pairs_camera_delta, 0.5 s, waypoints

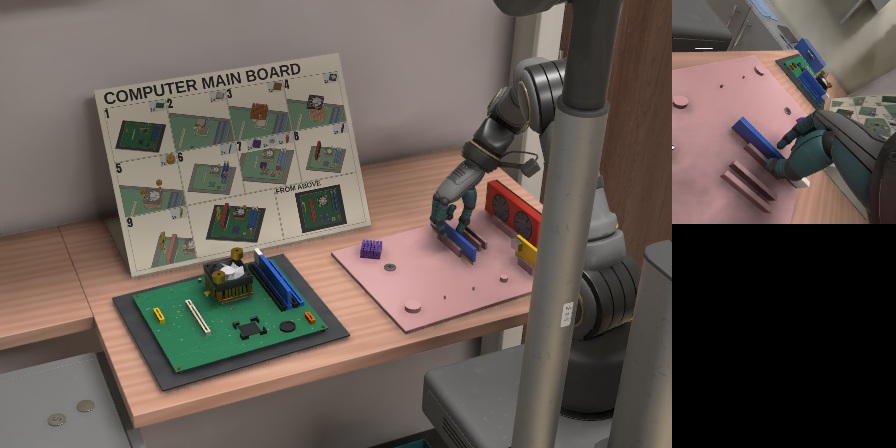R 189 10 1748, -2 85 52, -89 23 -40, 9, tips 13 24 104, 13 55 105, 5 37 62. Base. Camera 1831, 1 -85 -52

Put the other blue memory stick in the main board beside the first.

position x=+0 y=+0 z=+0 grip=-9 thumb thumb_x=+0 thumb_y=+6 thumb_z=+0 index index_x=+1 index_y=-9 index_z=+0 middle middle_x=+0 middle_y=+0 middle_z=+0 | base forward=+0 left=+0 turn_left=+0.0
